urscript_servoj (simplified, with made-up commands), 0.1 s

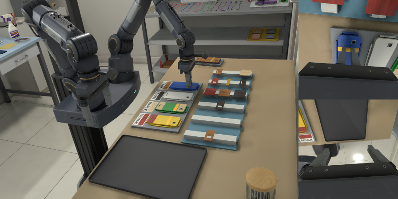R joints 8 2 -23 90 -17 78 -29, 341 -466 227, 0 0 -100, 1 -100 0, 110. L joints -16 38 -2 101 -25 49 33, 461 114 35, 0 0 -100, 1 -100 0, 13. Torso joints 482. Base. Camera 866 -1118 712, -40 77 -50, 91 38 -14
right: servoj([0.1358, 0.0304, -0.4013, 1.5719, -0.2925, 1.3631, -0.5086])
right: rq_move(0)
left: servoj([-0.2727, 0.6718, -0.0275, 1.7620, -0.4380, 0.8503, 0.5765])
left: rq_move(226)
set_torso([0.482])
set_base([0.000, 0.000, 0.0000])

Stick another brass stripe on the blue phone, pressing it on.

right: servoj([0.1354, 0.0277, -0.4009, 1.5727, -0.2933, 1.3640, -0.5085])
left: servoj([-0.2561, 0.6331, -0.0204, 1.7280, -0.4247, 0.9110, 0.5340])
set_base([0.000, 0.000, 0.0004])
